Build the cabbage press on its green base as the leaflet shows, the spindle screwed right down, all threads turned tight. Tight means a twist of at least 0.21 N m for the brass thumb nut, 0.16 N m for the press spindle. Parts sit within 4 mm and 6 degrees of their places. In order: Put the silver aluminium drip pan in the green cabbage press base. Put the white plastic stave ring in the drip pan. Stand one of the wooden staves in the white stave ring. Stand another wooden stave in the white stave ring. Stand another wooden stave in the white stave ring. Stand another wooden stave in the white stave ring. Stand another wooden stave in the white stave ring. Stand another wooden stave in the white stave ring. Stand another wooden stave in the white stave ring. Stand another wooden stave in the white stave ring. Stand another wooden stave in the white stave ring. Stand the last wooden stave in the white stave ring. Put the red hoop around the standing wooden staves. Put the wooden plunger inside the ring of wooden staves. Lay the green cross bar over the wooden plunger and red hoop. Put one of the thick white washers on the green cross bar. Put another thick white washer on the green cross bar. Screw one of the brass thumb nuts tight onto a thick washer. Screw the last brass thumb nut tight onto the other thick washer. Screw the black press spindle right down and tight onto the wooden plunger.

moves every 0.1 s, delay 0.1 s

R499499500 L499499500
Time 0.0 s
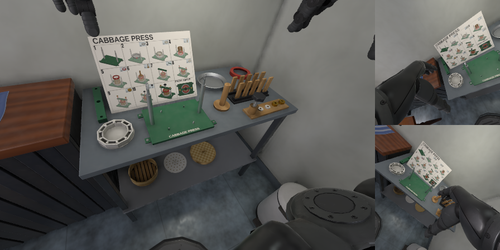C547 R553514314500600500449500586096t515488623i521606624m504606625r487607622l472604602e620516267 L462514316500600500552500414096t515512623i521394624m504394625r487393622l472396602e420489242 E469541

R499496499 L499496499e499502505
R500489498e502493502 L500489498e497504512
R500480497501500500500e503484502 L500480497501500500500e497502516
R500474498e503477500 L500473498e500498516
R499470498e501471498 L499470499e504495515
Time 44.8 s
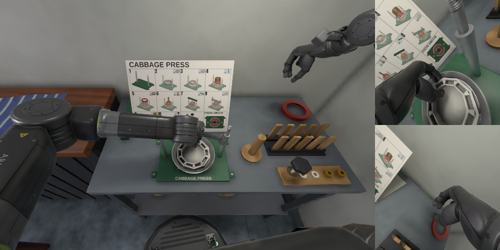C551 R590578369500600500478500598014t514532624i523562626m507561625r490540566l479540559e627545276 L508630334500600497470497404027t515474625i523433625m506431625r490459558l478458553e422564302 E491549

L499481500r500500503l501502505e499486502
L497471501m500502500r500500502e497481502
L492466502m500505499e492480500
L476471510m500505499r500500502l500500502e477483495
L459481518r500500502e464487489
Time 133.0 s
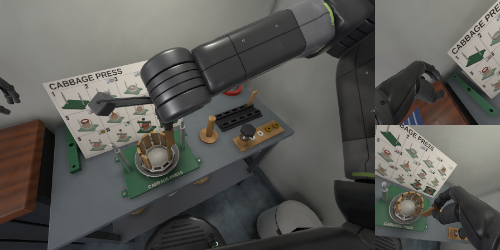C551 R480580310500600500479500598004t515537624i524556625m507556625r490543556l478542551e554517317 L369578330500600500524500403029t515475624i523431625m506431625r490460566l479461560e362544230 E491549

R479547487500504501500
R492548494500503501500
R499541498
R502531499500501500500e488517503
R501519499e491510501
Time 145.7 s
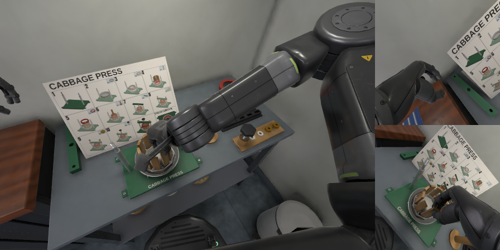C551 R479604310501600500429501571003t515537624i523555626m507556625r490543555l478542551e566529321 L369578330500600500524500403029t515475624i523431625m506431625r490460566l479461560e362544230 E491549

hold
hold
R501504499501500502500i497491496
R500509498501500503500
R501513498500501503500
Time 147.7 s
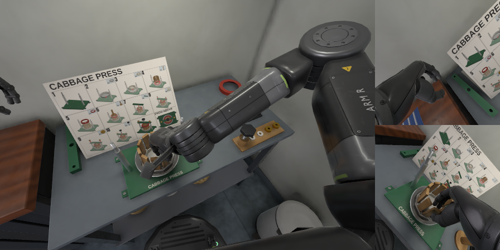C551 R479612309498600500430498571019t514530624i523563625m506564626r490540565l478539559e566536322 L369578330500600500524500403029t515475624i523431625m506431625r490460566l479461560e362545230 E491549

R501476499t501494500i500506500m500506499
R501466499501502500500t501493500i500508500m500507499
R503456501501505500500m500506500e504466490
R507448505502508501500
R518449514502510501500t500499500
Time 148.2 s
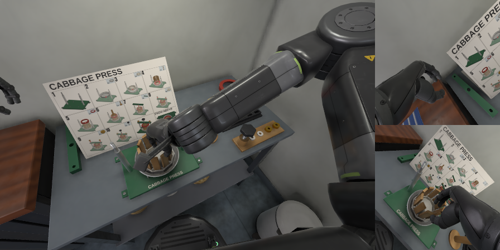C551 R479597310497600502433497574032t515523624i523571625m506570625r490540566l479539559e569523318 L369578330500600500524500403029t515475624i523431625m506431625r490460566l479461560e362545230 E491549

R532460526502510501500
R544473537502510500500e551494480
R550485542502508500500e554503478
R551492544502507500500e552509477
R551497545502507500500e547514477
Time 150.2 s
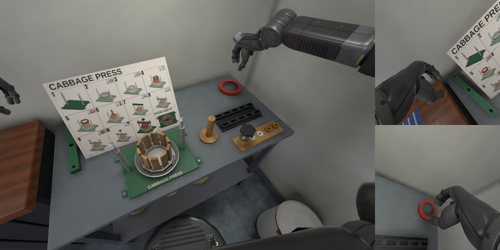C551 R553587406499599516484484597033t515523624i523571625m506571625r490540566l479539559e599536309 L368578330500600500524500403029t515475624i523431625m506431625r490460566l479461560e362545230 E491549

R515552533504511501500e475524519
R509559521503510501500e478529516
R505561511503509501500e482531512
R501559504503508500500e484530509
R499551500502506500500e486527507
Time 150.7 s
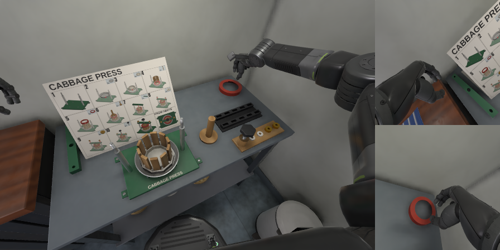C551 R560613419501598520500480598033t515523624i523571625m506571625r490540566l479539559e589550316 L368578330500600500524500403029t515475624i523431625m506431625r490460566l479461560e362545230 E491549

R499540499502505500500e489523504
R499530499e491518502
R500519499501502501500
hold
hold
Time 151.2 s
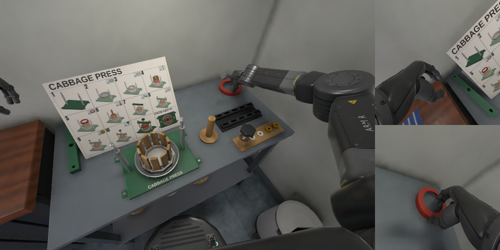C551 R559630419501597522507478597033t515523624i523571625m506571625r490540566l479539559e585557317 L368578330500600500524500403029t515475624i523431625m506431625r490460566l479461560e362545229 E491549

hold
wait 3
R501499498
hold
hold
hold
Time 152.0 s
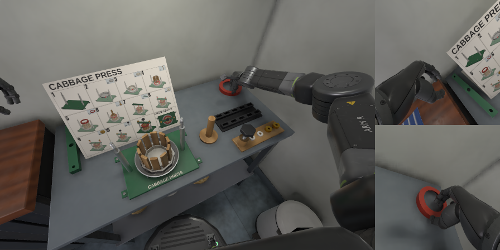C551 R559630419501597522507478597033t515523624i523571625m506571625r490540566l479539559e586557317 L368578330500600500524500403029t515475624i523431625m506431625r490460566l479461560e362545230 E491549

R500507500500501500500
R500515500
R500518499
R501515499
R500508499
hold
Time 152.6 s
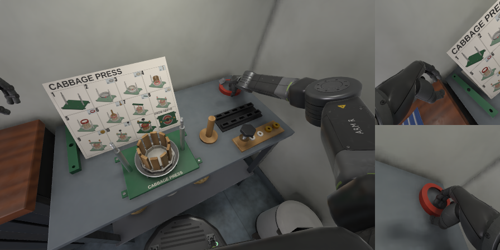C551 R559637419502598522508478597033t515523624i523571625m506571625r490540566l479539559e583562318 L368578330500600500524500403029t515475624i523431625m506431625r490460566l479461560e362545230 E491549

hold
Rt500503500i500499500m500497500
Rt500508500i500493500m500491500
Rt500512500i500489500m500488500
Rt500511500i500489500m500489500
R501499499t500499499i500498500m500499499
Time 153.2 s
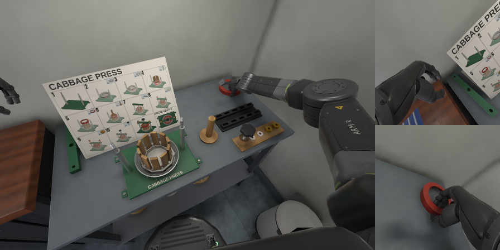C551 R559637419502597522508478597017t515530625i524564625m506562626r490540566l479539559e583562318 L368578330500600500524500403029t515475624i523431625m506431625r490460566l479461560e362545230 E491549

Rt500503498i500502499m500498498r500500499l500500499
Rt501509497i499500499m500497497r500500497l500500498
Rt501512497i499498499m500495498l500500497
Rt501510497r500500497
Rt501510498i500495499m499493498r500500497l501501497
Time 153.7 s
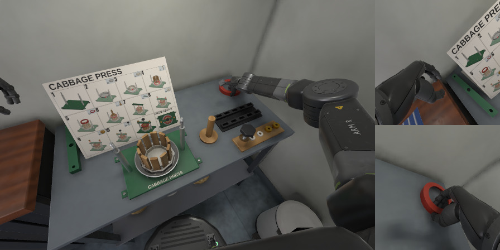C551 R559637419502598522508478597016t516532624i523564625m506562625r490540563l479539557e583562318 L368578330500600500524500403029t515475624i523431625m506431625r490460566l479461560e362545229 E491549

Rm499493497r500500497
Rr500500497l501501498
Rt500510497m500493497r500500497l500500498
hold
R501494499r500501498l500500498
R501485499
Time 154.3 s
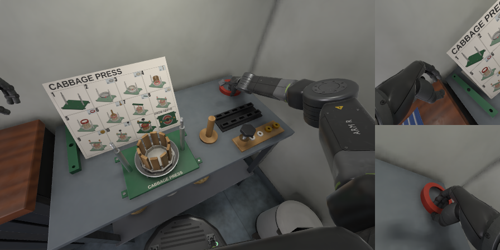C551 R559637419502598522508478597016t516532624i524563625m506562625r491540558l479540553e583562318 L368578330500600500524500403029t515475624i523431625m506431625r490460566l479461560e362545229 E491549

R501473500
R500462499501499500500r499501499l500501499e510476499
R501451499501498500500
R501441499500497500500
R501434499500497500500r500501499l500501499
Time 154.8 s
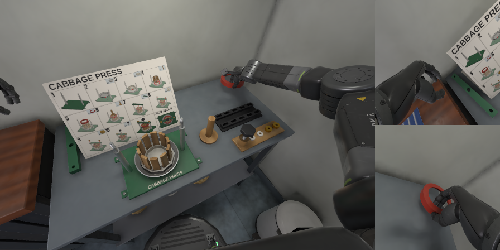C551 R559617419501597523506477597016t515532624i524564625m506562625r490541557l478541551e589550316 L368578330500600500524500403029t515475624i523431625m506431625r490460566l479461560e362545229 E491549

R499431498500497500500e510467494
R496431494500497500500e510466491
R489432489500496500500e508467491 Le501499501
R479439480500496500500e509471489
R468448471500496500500e508472488
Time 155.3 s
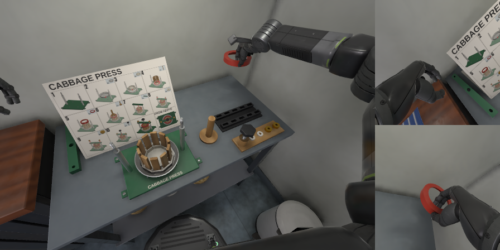C551 R555585415500597523500477597016t515532624i524564625m506562625r490542556l478542551e594535312 L368578330500600500524500403029t515475624i523431625m506431625r490460566l479461560e362544229 E491549

R460461463500496500500
R455475458500496500500
R451487454500496500500
R449494453500497500500e495488499
R448498452500497501500e491487501
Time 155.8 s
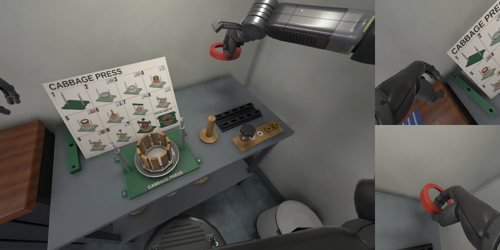C551 R533573395499597523493477597016t515532624i524564625m506562625r490542556l478542550e596526308 L368578330500600500524500403029t515475624i523431625m506431625r490460566l479461560e362544230 E491549

R450499451499497501500e487487503
R452500449499497500500e486489504
R454499448500497500500e483489505
R457499446500497500500e480489506
R459499444500497500500e479488506
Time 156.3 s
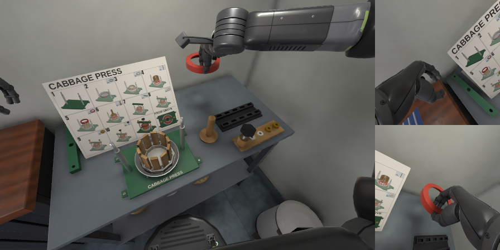C551 R509573370498597523489477597016t515532624i524564625m506562625r490542556l478542550e589520310 L368578330500600500524500403029t515475624i523431625m506431625r490460566l479461560e362544230 E491549

R462499442500496500500e476486505
R464499441500496500500e472485505
R467499440499497500500e469486505
R468498438499497500500e464485504
R470500438500497500500i499494498m500494498r500501500e460485503
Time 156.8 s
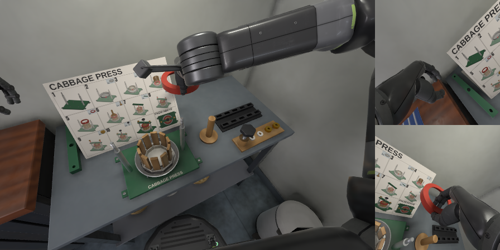C551 R491573341496597523483477596016t515532624i524564625m506562625r490542556l478542550e575513313 L369578330500600500524500403029t515475624i523431625m506431625r490460566l479461560e362544230 E491549

R470501438500497500500e454485502
R470506437500497500500e447486501
R471512438499497500500e441491500
R476524447499496500500e442502501
R482538461500496500500e447514504
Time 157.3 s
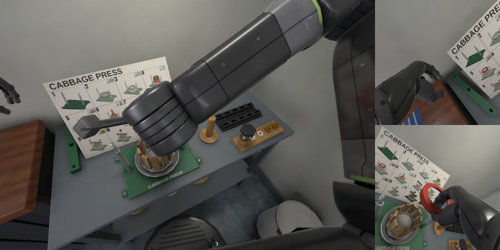C551 R477579311495597523478477595016t515532624i523563625m507562626r490543556l478542550e549508313 L369578330500600500524500403029t515475624i523431625m506431625r490460566l479461560e362544230 E491549

R490547476500496500500e457522506
R496547489500497500500
R500540497
R502531500500499501500
R502519500e495520507
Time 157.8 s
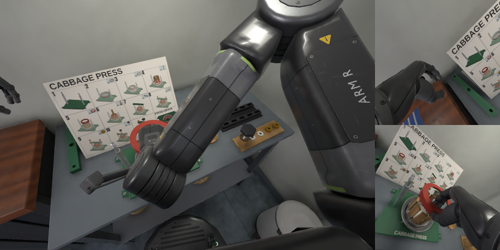C551 R474600305494597522474477594016t515532624i523563625m507562626r490543556l478542550e535520316 L369578330500600500524500403029t515475624i523431625m506431625r490460566l479461560e362544230 E491549

R501508499500499500500e499513505
Rt501510498m499493497
R501498500
hold
hold
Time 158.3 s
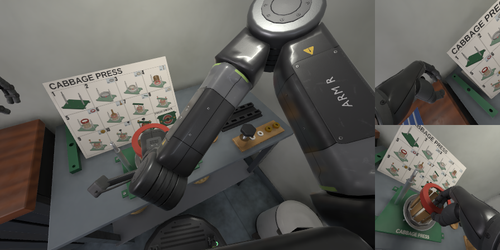C551 R474602305494597522473477594016t515532625i523563625m506562626r490543556l478542550e535523318 L369578330500600500524500403029t515475624i523431625m506431625r490460566l479461560e362544230 E491549

hold
R500506499502500500500e494513503
R500512499503500500500e493524506
R500516499503500500500e492529506
R501514500e497525505
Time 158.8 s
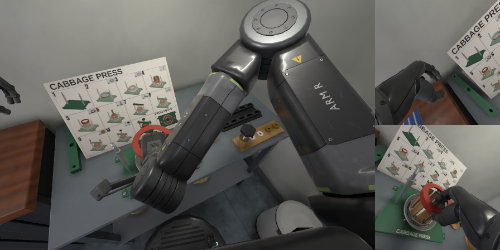C551 R474606305494597525473475593016t515532625i523563625m506562626r490543556l478542550e533530319 L369578330500600500524500403029t515475624i523431625m506431625r490460566l479461560e362544230 E491549

R501513499e497521504
R502511499e500518504
R501507499
hold
hold
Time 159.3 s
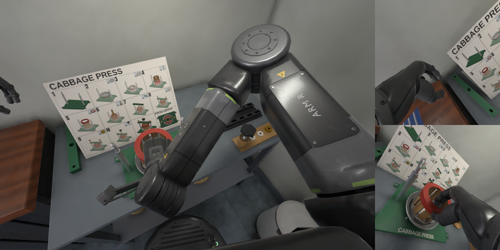C551 R474611305494597525473474593016t515532625i523563625m506562626r490543556l478542550e533538321 L369578330500600500524500403029t515475624i523431625m506431625r490460566l479461560e362544230 E491549

hold
hold
Rt501505498i500498499m500497498
Rt500501500i500499500m500499500e501506501
R502499499t500499500i500501500m500501500
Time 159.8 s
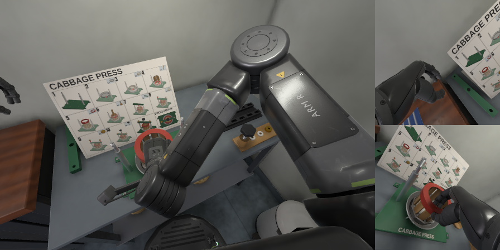C551 R474611305494597525473474593017t515531624i524564625m506563626r490543556l478542550e533538321 L369578330500600500524500403029t515475624i523431625m506431625r490460566l479461560e362544230 E491549

Rt500498500i500502500m500502500
R501499499t500498500i500502500m500502500
Rt500498500i500503500m500503500
Rt500496500i500504500m500505500r500498503l500499503
Ri500502500r500497504
Rm500502499r500498506l501498506
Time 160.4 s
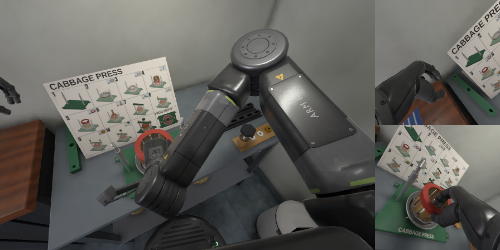C551 R474611305494597525473474593026t515527625i524568625m506568626r490542558l478541552e534539321 L369578330500600500524500403029t515475624i523431625m506431625r490460566l479461560e362544230 E491549

Rl500499503
Rr500500502
Rr500500502l500500502
R501495499r500500502
R501486499r500500502
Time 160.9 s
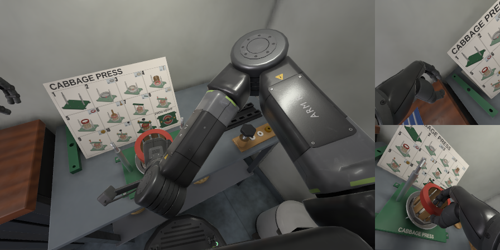C551 R474610305494597525473474593028t515525625i524568625m506568625r490540564l478540557e534539321 L369578330500600500524500403029t515475624i523431625m506431625r490460566l479461560e362544230 E491549

R501474500499500500500t500494500i500506500m500506500r500500502l500500502
R501463500498498500500t500493500i500507500m500507500r500500502
R503453503497496499500
R505443508496495498500l501499501e536464497
R511446521496494498500e551468496
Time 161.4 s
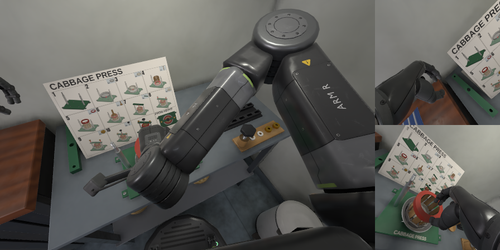C551 R475592306495598521469478593041t515519625i524575625m506575625r490540566l478539559e544528321 L369578330500600500524500403029t515475624i523431625m506431625r490460566l479461560e362544230 E491549

R520459539495493498500e567481495
R529476553495493499500
R536488559495494499500
R543496557496494499500
R550499550496493498500
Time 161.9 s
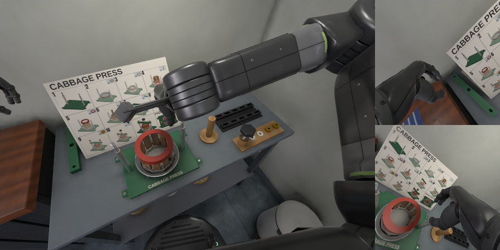C551 R488580330496599513459487590042t515518625i524575625m506575625r490540566l479539560e578527317 L369578330500600500524500403029t515475624i523431625m506431625r490460566l479461560e362544230 E491549

R557500541496493498500e566514473
R563502532496493498500e563514467
R561512524496493499500e553517467
R554527518496493498500
R540540512496493498500
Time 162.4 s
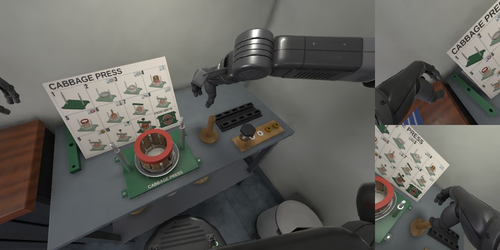C551 R515585346498600505448495585042t515518625i524575625m506575625r490540566l479539560e607535303 L368578330500600500524500403029t515475624i523431625m506431625r490460566l479461560e362544230 E491549

R525545508496494498500
R512540504497496499500
R504531502498498499500
R501519500
R501509499500499500500
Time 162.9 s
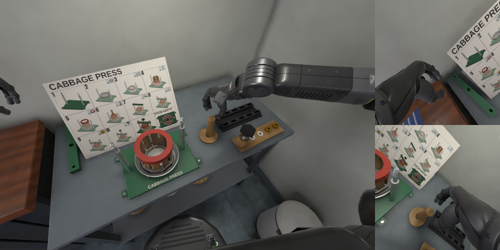C551 R522603348500600500442500582042t515518625i524575625m506575625r490540566l479539560e611544301 L368578330500600500524500403029t515475624i523431625m506431625r490460566l479461560e362544230 E491549

hold
hold
hold
R500507500
R500515500500500499500
R500519499e496504504
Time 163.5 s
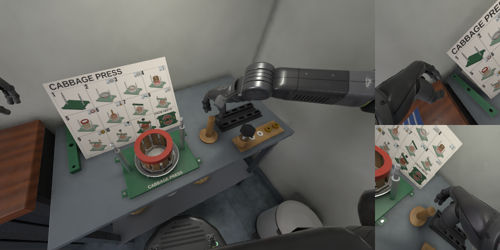C551 R522605348500600500442500581042t515518625i524575625m506575625r490540566l479539560e610546301 L368578330500600500524500403029t515475624i523431625m506431625r490460566l479461560e362544230 E491549

R501516499t500504500i500498500m500498500
R501509500t500510500i500493500m500492500
R501504500t500513500i500489500m500488500
R501501499t500512500i500489500m500488500
Ri500489500m500489500
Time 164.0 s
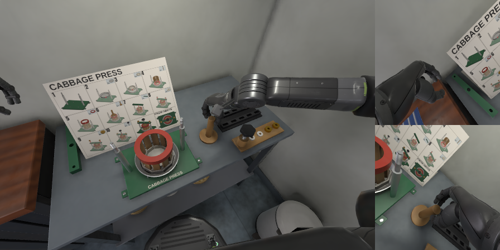C551 R522611348500600500442500581024t515528625i524567625m506566625r490540566l479539560e610547302 L368578330500600500524500403029t515475624i523431625m506431625r490460566l479461560e362544230 E491549

R501501499t500504498i500500499m500500499
Rt501513495i499498498m499497497r500500498l500501498
Rt502521493i498495498m499494496r500500497l501500497
Ri499492498m499492497l501500497
R501500500i499491498m500491497r500500497l501500497
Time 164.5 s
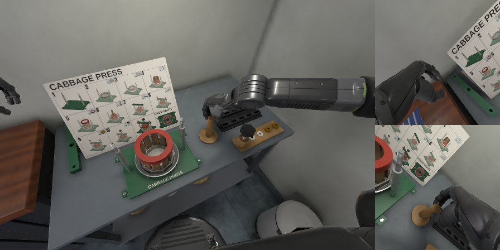C551 R522611348500600500442500581020t515530624i524566625m506566625r490540564l479539558e610547302 L368578330500600500524500403029t515475624i523431625m506431625r490460566l479461560e362544230 E491549

Ri499490497r500500497
Rt502518494r500500497l500500498
R501494500r500500497l500500498
R501483500
R500468500r500501497l500501498
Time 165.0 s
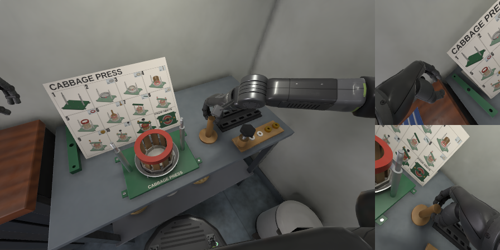C551 R522610348500600500442501581020t515530624i524566625m506565625r491540560l479539554e610546302 L368578330500600500524500403029t515475624i523431625m506431625r490460566l479461560e362544230 E491549

R500456499
R498447500
R494441501r499501499l500501499e495473500
R482444504e484471509
R465454508e468473521
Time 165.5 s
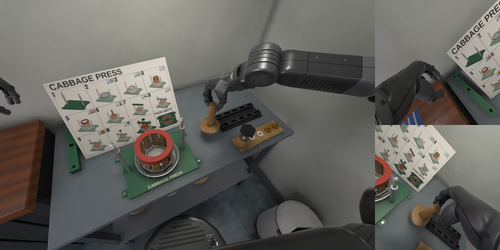C551 R520587348500600500442500581020t515530624i524566625m506565625r490541557l479541552e608535302 L368578330500600500524500403029t515475624i523431625m506431625r490460566l479461560e362545230 E491549

R449470512r500501499l500501499e457479529
R440484513e447484532
R437493507e444488529
R438496496501500501500e447490523
R445496479e452489516
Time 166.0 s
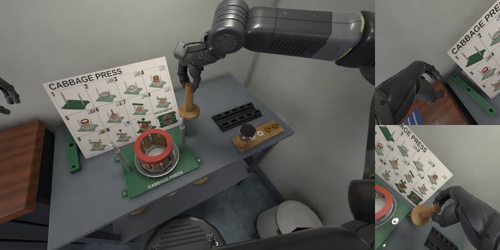C551 R494576352501600499442501581020t515530624i524566625m506565625r490542556l478542551e583527315 L368578330500600500524500403029t515475624i523431625m506431625r490460566l479461560e362544230 E491549

R454494462e460486509
R465493450
R474493445
R482494448
R486495454
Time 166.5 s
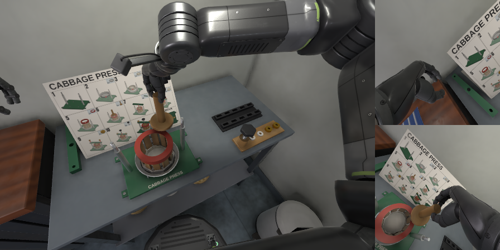C551 R475574332500600501442499581020t515530624i524566625m506565625r490542556l478542551e568520318 L369578330500600500524500403029t515475624i523431625m506431625r490460566l479461560e362544230 E491549

R490498465e481488498
R493504475
R497506486
hold
R501500499
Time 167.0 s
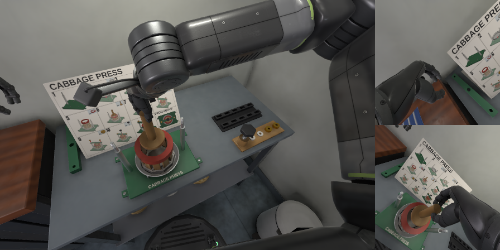C551 R470575319500600501442500581020t515530624i524566625m506565625r490542556l478542551e562518318 L369578330500600500524500403029t515475624i523431625m506431625r490460566l479461560e362544230 E491549

hold
hold
R501508498
R502519497
R502532497
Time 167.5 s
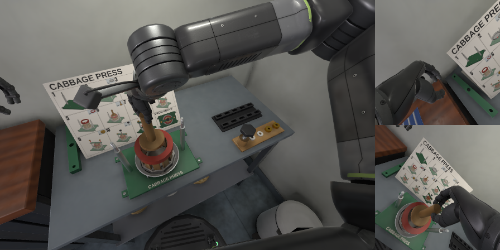C551 R470577319500600500442500581020t515530624i524566625m506565625r490542556l478542551e562520318 L369578330500600500524500403029t515475624i523431625m506431625r490460566l479461560e362544230 E491549

R502539499
R501543499e492522508
R501543499e491522507
R501536499
R501526499
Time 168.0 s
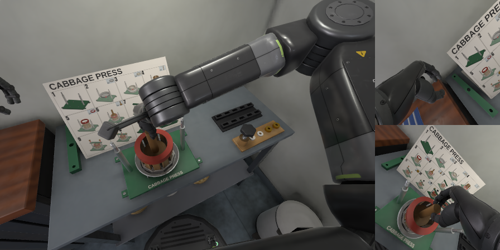C551 R470597318500600500442500581020t515530624i524566625m506565625r490542556l478542551e559530322 L369578330500600500524500403029t515475624i523431625m506431625r490460566l479461560e362544230 E491549

R502518499
R502515499
R501509499
R501503500
hold
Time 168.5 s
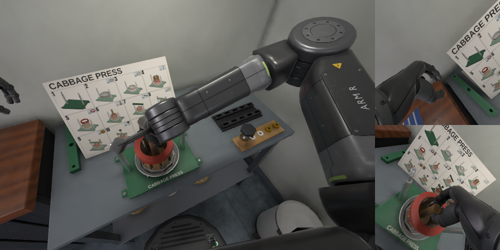C551 R470605318500600500442500581020t515530624i524566625m506565625r490542556l478542551e558535323 L369578330500600500524500403029t515475624i523431625m506431625r490460566l479461560e362544230 E491549

hold
hold
L504511500500509500500t500506500i500495500m500495500
R501499500t502513496i498492498m500493497r500501500 L507525500500519500500t500508500i500492500m500492500
Rt501505499i499497499m500498499 L508535500500525500500
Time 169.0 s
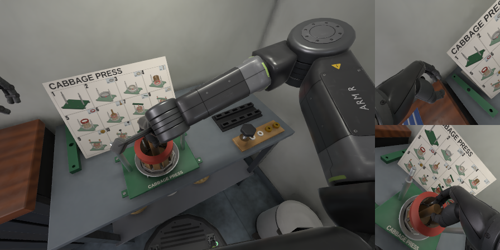C551 R470605318500600500442500581020t515530624i524566625m506565625r490542556l478542551e558535323 L369581330500600500516500401034t515478625i523429625m506429625r490460566l479461560e362545229 E491549

R500497500t500499500i500501500m500501500r500499500 L508537501501526500500
R501490499t500499500m500502500r500499500 L510543501501527500500
R501481499t500499500i500502500m500502500 L512549501500527500500t500501500
R501470499t500498500i500502500m500502500e502478495 L512553502500527500500
R502461499t500494500i500506500m500505500r500500501l500499501 L512552502501527500500
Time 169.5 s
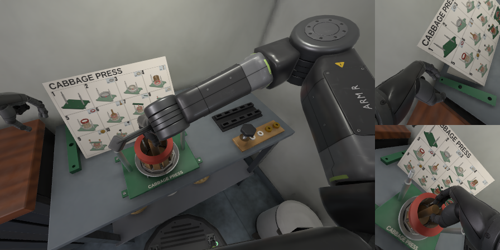C551 R470601318500600500442500581024t515528624i524568625m506567625r490542556l478542551e559531322 L374602331500600499471500404045t515483624i523423625m506423625r490460566l479461560e362550232 E491549

R503450500t500493500i500505500m500505500r500498503 L510546501501527500500
R508444500500499500500m500504500r500499506l501498505 L509541501501528500500
R526448500t500497500l500499503 L508534501501528500500
R545459500500499500500r500500503l501499506e550481482 L506528500500527500500
R560475500r500500502 L505520500500527501500
